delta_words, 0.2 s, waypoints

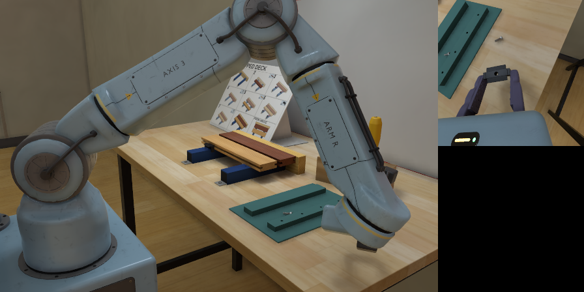R 277 375 647, 32 59 74, 92 -1 -39, 43. Base. Camera 431, 0 31 95, 100 0 0

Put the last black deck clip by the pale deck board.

R left 13 up 11 away 22 cw 2 close 9 B500500500
